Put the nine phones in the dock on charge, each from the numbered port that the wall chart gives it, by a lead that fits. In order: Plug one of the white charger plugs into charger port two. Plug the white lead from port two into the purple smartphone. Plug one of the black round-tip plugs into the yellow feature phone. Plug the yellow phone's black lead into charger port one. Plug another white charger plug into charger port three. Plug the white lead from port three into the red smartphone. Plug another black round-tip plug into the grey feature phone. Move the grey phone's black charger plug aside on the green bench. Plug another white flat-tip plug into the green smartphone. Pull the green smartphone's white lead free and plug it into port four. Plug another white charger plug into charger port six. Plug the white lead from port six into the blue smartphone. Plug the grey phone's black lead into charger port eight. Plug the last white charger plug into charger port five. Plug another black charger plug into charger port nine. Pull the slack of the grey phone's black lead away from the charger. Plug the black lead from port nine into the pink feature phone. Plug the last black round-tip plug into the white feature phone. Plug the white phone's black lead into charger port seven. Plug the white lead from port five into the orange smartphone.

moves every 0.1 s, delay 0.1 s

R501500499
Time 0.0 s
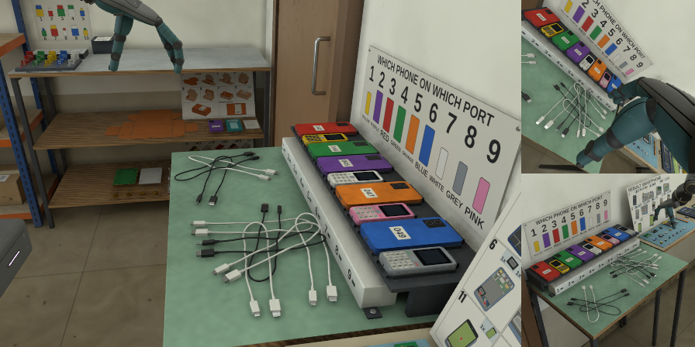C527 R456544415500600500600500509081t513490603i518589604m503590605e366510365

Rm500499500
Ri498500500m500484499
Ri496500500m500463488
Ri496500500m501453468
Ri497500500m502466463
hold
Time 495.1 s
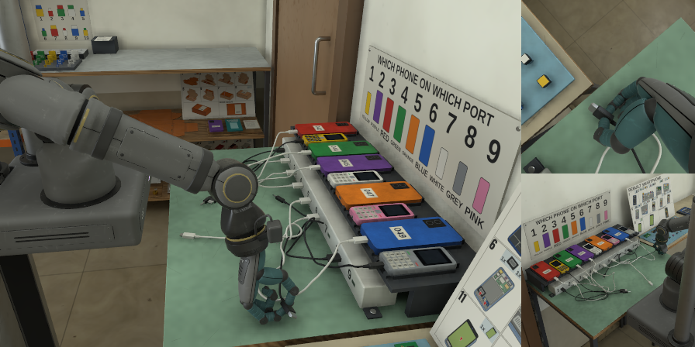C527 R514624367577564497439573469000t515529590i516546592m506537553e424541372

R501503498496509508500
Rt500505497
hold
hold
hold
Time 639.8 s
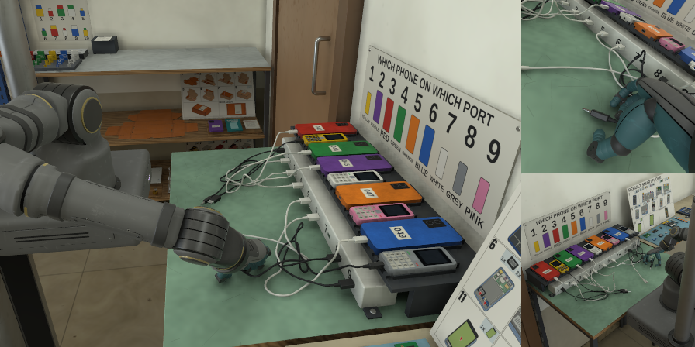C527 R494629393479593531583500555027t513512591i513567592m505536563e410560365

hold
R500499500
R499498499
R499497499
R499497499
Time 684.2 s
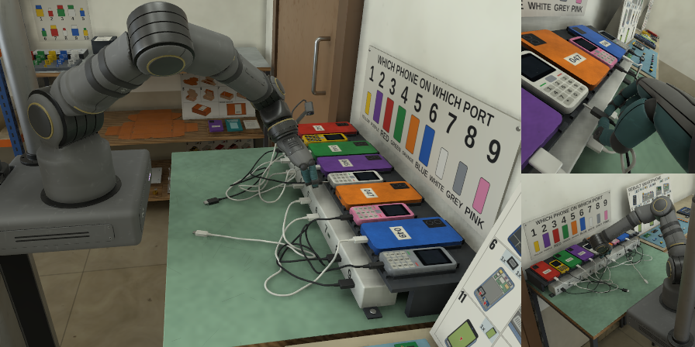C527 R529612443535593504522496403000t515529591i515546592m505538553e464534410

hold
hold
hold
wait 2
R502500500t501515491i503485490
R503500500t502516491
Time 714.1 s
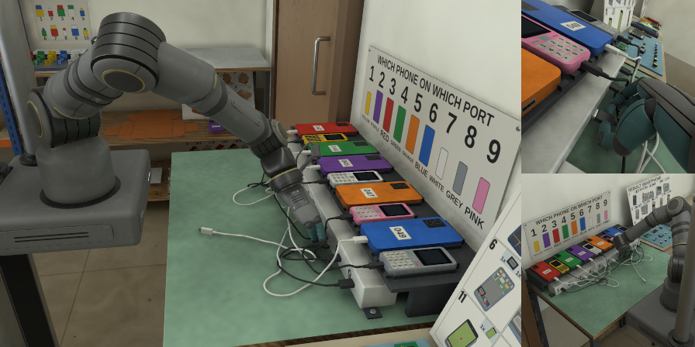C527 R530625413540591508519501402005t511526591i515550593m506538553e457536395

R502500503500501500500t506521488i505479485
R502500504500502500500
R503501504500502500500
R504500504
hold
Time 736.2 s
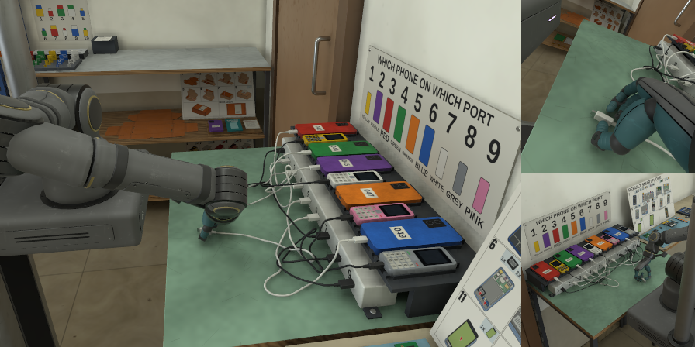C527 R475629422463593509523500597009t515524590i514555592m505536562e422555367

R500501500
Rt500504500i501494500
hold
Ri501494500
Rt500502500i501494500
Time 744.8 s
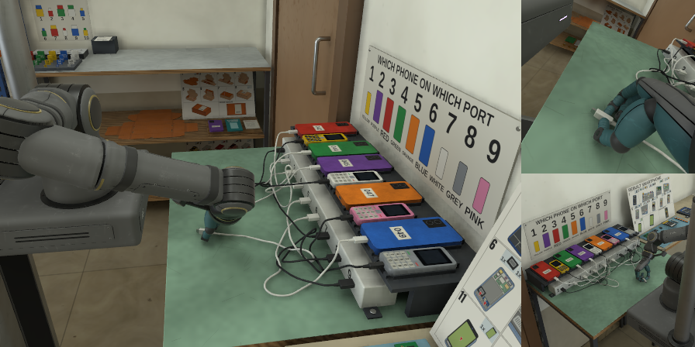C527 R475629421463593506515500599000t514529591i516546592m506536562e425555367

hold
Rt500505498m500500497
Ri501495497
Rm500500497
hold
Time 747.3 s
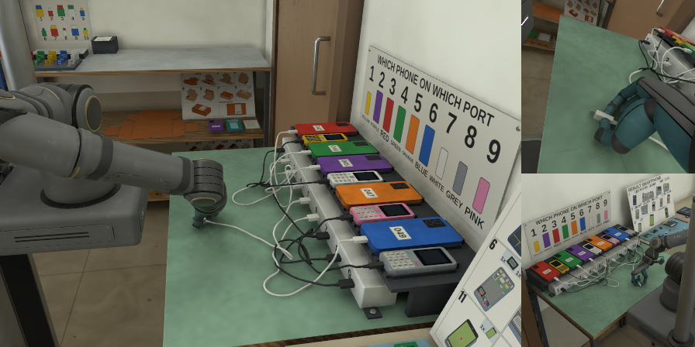C527 R471629432466593516543500590000t514529590i516545592m506537553e417551367

Rt501505498i501495497
Rt499500500i500499500
Rt500499500i500501500
Rt500498500i500502500
Rt501498500i500503500
Rt500497500i499503500
Rt500492501i499510499m500499503
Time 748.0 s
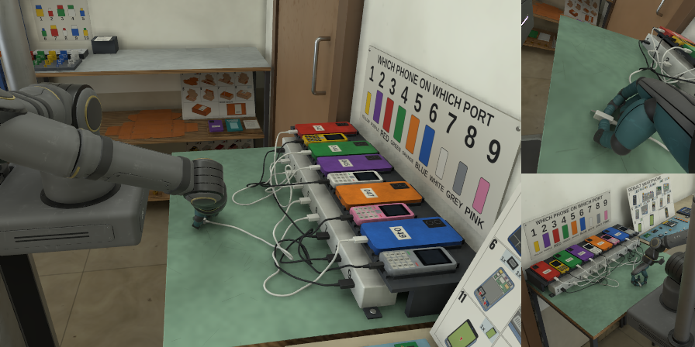C527 R471629432466593516543500590003t514527591i516547592m506537553e417551367

Rt500494501m500499506
Rt500497500m500499506
Rt500500499m499500505
Rm499501503
Rm500501502
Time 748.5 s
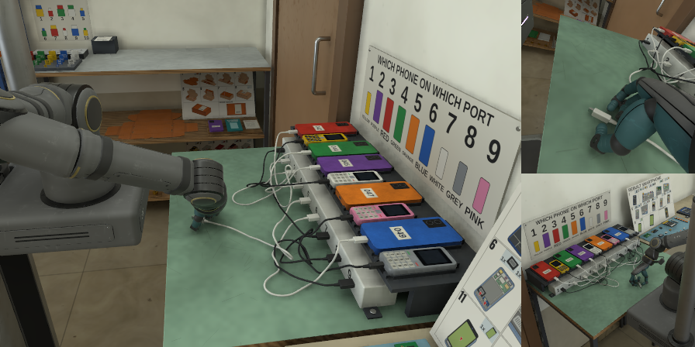C527 R471629432466593516543500590012t514522591i515557591m505536560e417551367

R504494499
R509483497m500500501
R513474494
R515469493e497497501
R512474494e497500500
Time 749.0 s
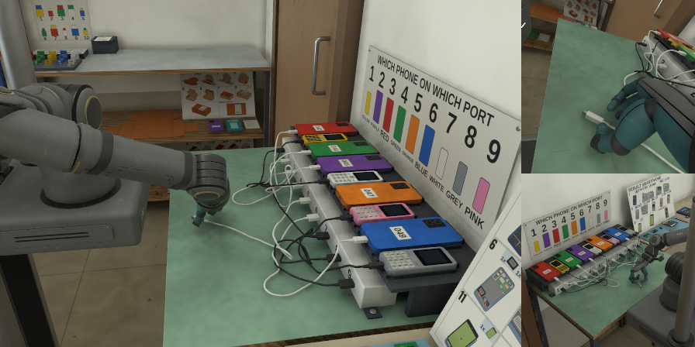C527 R474624430466593516543500590013t514522590i515557591m505537562e417549367

R508484497e498503499
hold
hold
hold
hold
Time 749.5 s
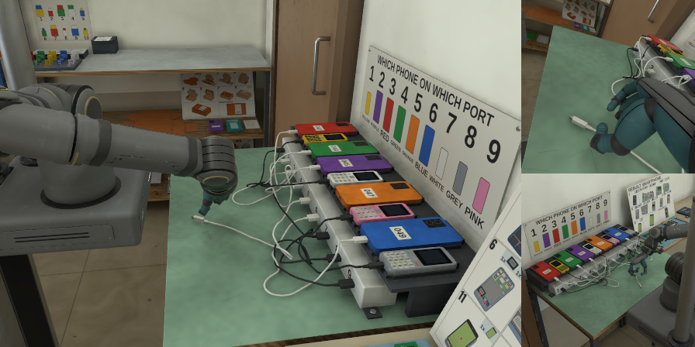C527 R476619429466593516543500590013t514522590i515557591m505537562e416550367

R494506502499499500500t501501500i500499500
R488513504499498501500t501505499i501496499m500500499
R484518505499497501500t500501500i500499500m500500501
R484518505499497501500t500505498i500495498m500500499
R489517503t500500501i499500501m500500501
R493514502t500502500i500497500m500500499
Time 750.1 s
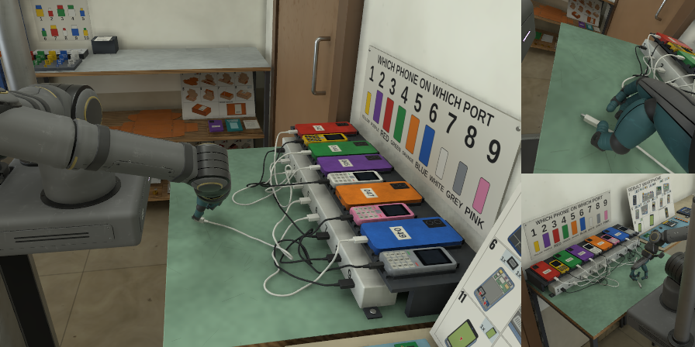C527 R471624431465593514540501592007t514526589i515553590m505537562e416550367

R498510500t500498501i500502501m500500501
R499505499
R500502498
R499501497
R499500496
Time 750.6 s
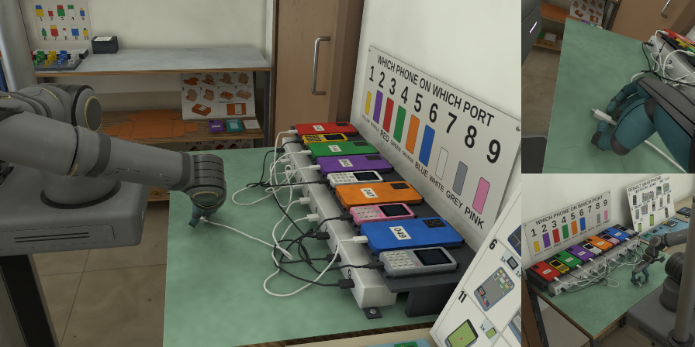C527 R470627430465593513540502592009t514524590i515555592m505537563e416551367

R499500496
R499500496
R499500496
R499500496
R499500497
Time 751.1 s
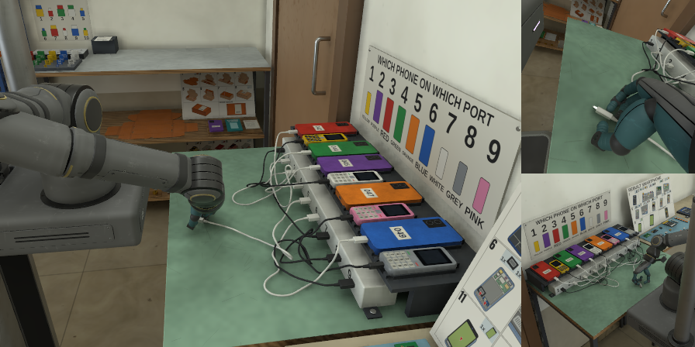C527 R469627429465593513539502592009t514524590i515555592m505537563e414551367

R499500498
hold
hold
hold
hold
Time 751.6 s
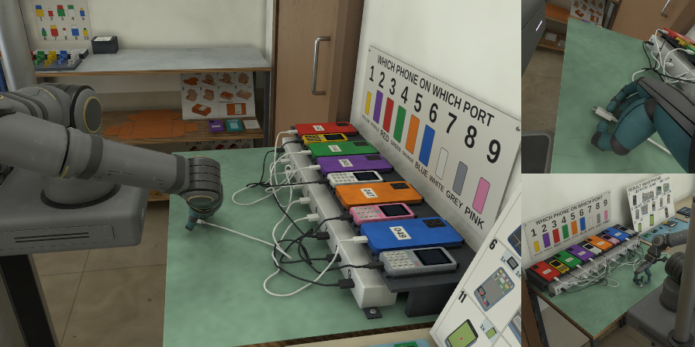C527 R469627428465593513540502592009t514524590i515555592m505537563e414551367

R500500499
R500501498
R500501497
R500501497
R499501498
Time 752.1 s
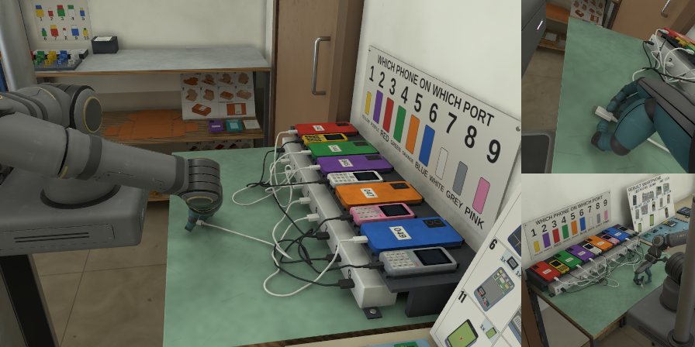C527 R469628427465593513540502592009t514524590i515555592m505537563e413551367

R499501498
R500501499
hold
R501501500
hold
R500501500i499500501
hold
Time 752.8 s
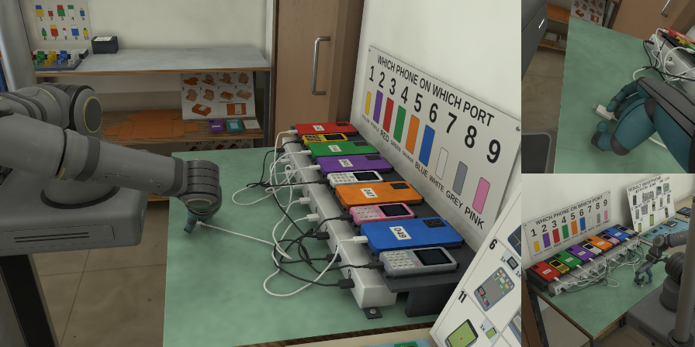C527 R468628427465593514539502592009t514524590i515554591m505537563e413552367

Ri499500501
hold
hold
R501500500
R501499500
R501498500
R501497501
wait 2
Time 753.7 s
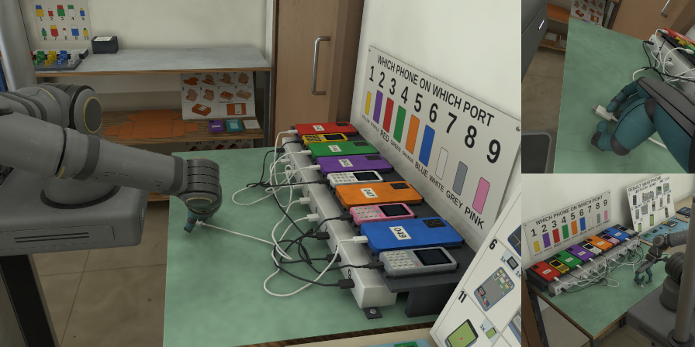C527 R468627427465593513540502592009t514524590i514555592m505537563e413551367

hold
hold
R500502500
R500504499501500499500
R500504499506501497500
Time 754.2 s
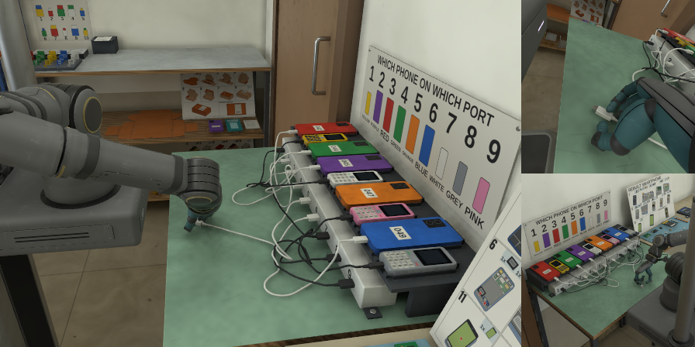C527 R468627427465593513539502592009t514524590i514555592m505537563e413551367

R501503500511503495500
R501503500515503494500
R501503500515503493500t500502500i500498500
R501502501512502495500t500503499i500497499m500500499
R502502503508502497500t501507497i501494497m500500497
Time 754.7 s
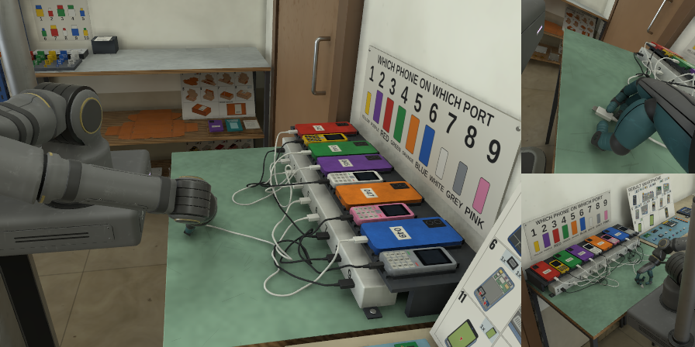C527 R469628427473591531542482589007t514525590i515553591m505537562e405561365

R503501504505501498500t501510496i502491496
R503500504503501499500t501510496i502491496m500500497
Rt500496503i499505503m500500502
Rt499492503m500500502
Rt499493503
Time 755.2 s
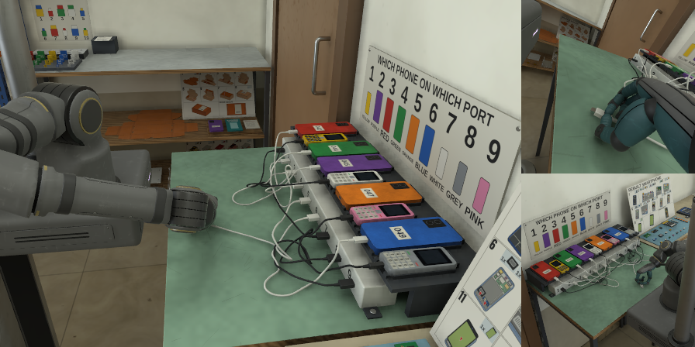C527 R469629429474590535543478588001t515529589i516550590m505536561e405563365

Rm500500501
Ri499502501m500500501
hold
R501501502
R502501503499500500500
R502501505498500501500i499502501
R503501505
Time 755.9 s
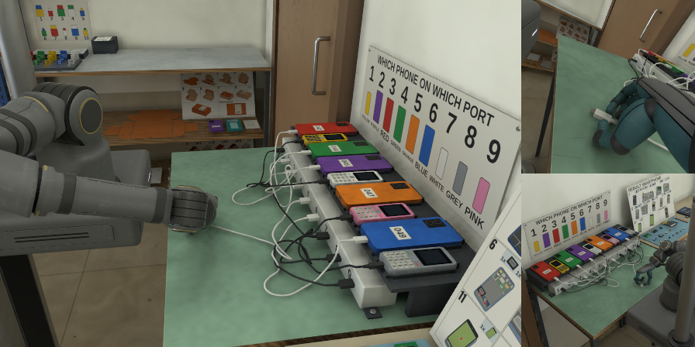C527 R470629429475590535543478588006t514526591i515552591m505536562e405563365

R502502504495499502500
R502502502491498504500i500499500e516486501
R501502501487497505500
R501502500485496506500
R501502500487497505500
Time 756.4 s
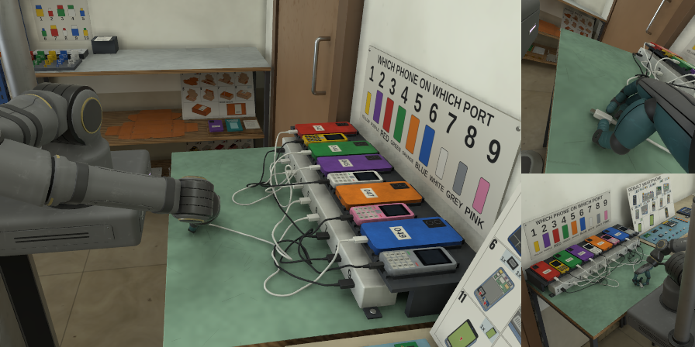C527 R470629430470592525542490590006t515527590i515553592m505536562e412557365

Rt500499501
R500501500496499502500
Rt500498501
Rt500504500i501495500
hold
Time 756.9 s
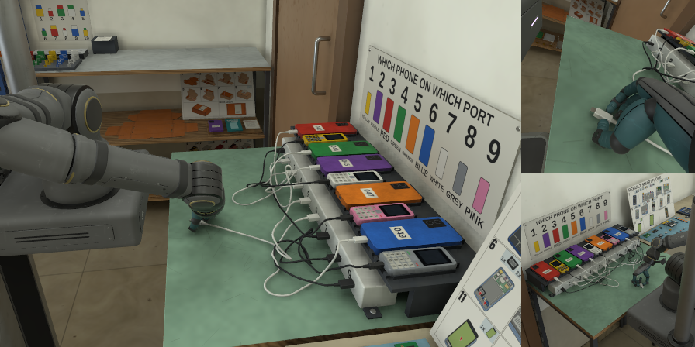C527 R470630430466593515540500592006t515527591i515553592m505536562e415553366

Ri501495500
Rt500500499i500499499
Rt500502498i500497498m500500498
Rt500504497i500495497m500500497
hold
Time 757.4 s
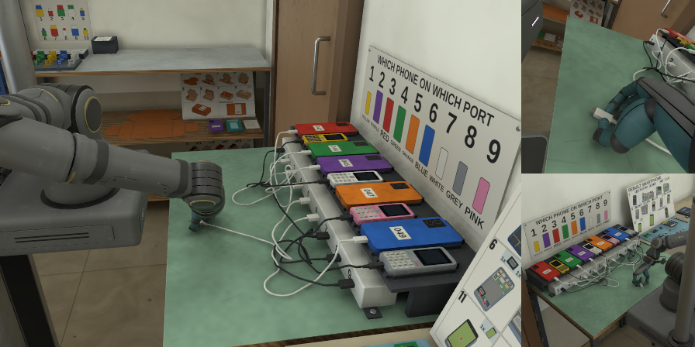C527 R470630430465593515539500592002t515528590i515550591m505537561e415553366

Rt500503499i500497499m500500497
Rt500502500i500498500
Rm500500497
hold
hold
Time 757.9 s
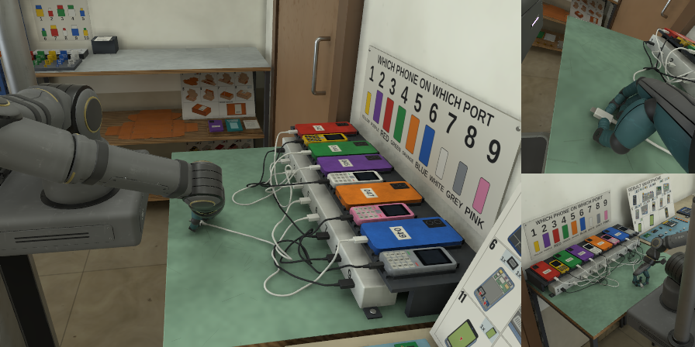C527 R470630430465593515539500592002t515528590i515549592m505537556e415553366

R502491498500498500500t501505498i501495498
R503484497500494500500t501509496i502492496
R504481495500489500500m500501498
R505485495500483500500t500505497i500495497
R506490494500479500500i500495497m500500498
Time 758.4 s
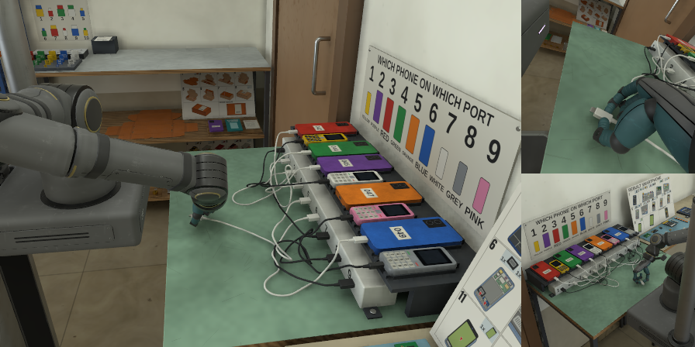C527 R470625428464593511530500595002t515529590i516549592m505537554e417552367

R507493494500477501500m500500498e526509500
R507495493500475501500
R506495493500475500500
R506495493500475500500
R506495494500475500500
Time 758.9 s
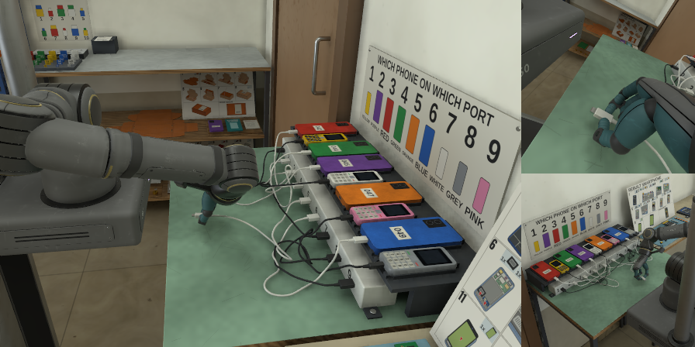C527 R473622425463593499496500600002t515528590i515549591m505537553e428555368

R506495494500474500500
R506495493500474500500
R506495493500474500500
R506495493500475500500e523503509
R506495494500475500500e522503509
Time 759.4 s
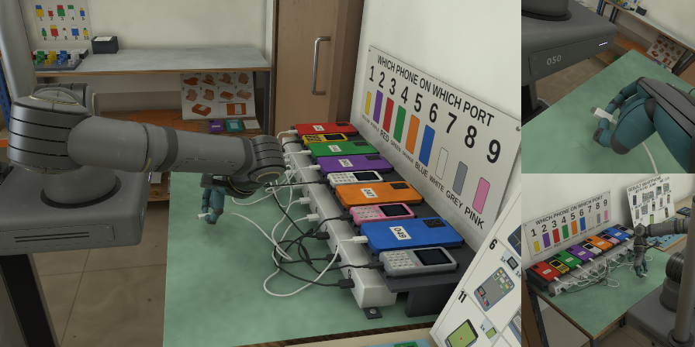C527 R475620422466593486461499592002t515528590i515549591m505537553e438555371

R506495494499475500500e521502510
R506495494499475500500e521500511
R507496494499475500500e521499512
R509496495500475500500e520499512
R510496496500475500500e521501513
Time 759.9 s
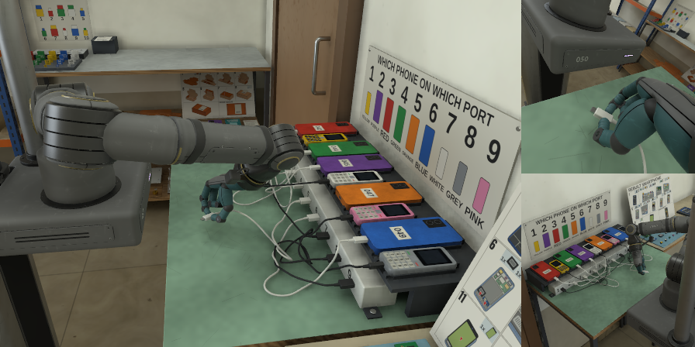C527 R478619419473593474431500573002t515528590i515549591m505537553e446556375

R511496497500474500500e521497515
R511496498500474500500e520489518
R511496498500474500500e519484520
R512496497499475500500e517479522
R511496497499475500500e515475524
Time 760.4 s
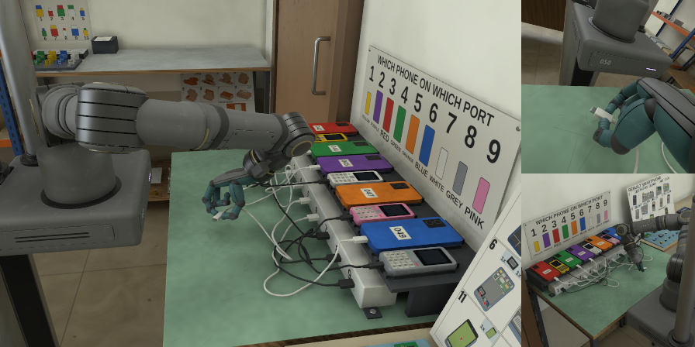C527 R483617417484593467410500543002t515528590i515549591m505537553e454552382

R512496497500475500500e513472526
R511496497500475500500e511475525
R511496497500475500500e508477523
R511496496500475500500e506480521
R511496497500475500500e505485517
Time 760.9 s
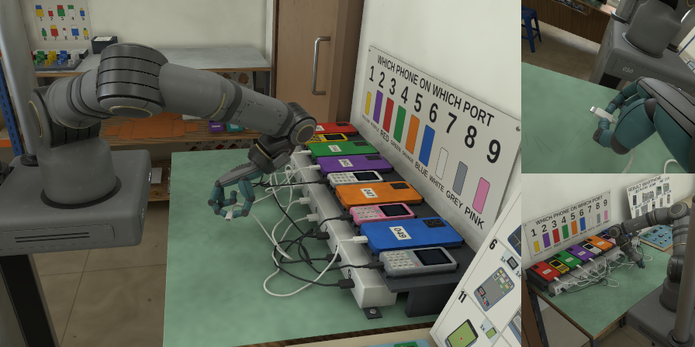C527 R488616416496593463400500509002t515528590i515549591m505537553e458542392

R511496496500475500500e503483518
R511496497500474500500e501484516
R512496496500474499500
R511496497500475500500
R511496496500475500500
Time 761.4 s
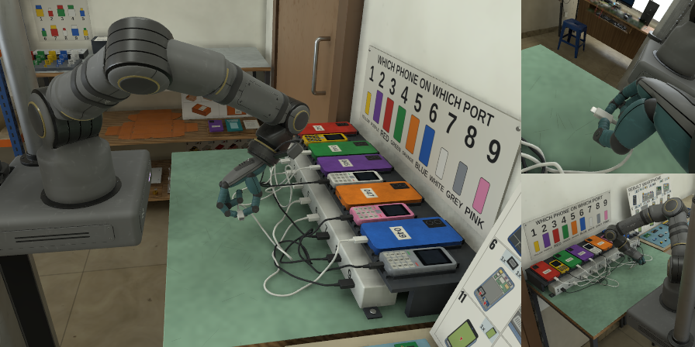C527 R493614415510593464404500473002t515528590i515549591m505537553e459536398

R511496497500475500500
R511497499500475500500
R511498501500475500500
R512498503500474499500
R511498505500474499500e497495501
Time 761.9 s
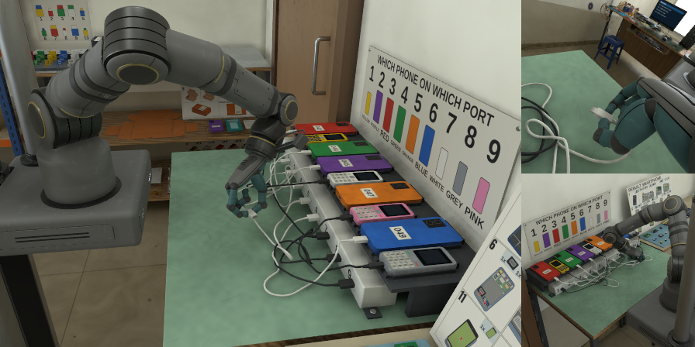C527 R498613414521593470419500441002t515528590i515549591m505537553e458533399

R511498506500475499500t502506498i501496498
R511499506500475500500
R512499506500475500500
R511499506500475500500
R511499506500475500500
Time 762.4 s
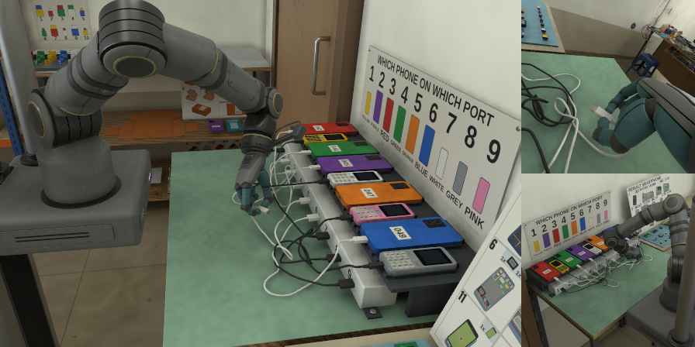C527 R503613417531593480445500416002t516529590i516549591m505537553e456531400

R511498506500474500500
R511499506500474500500e492495496
R511499506500474500500
R512499506500475500500
R513498506500475499500
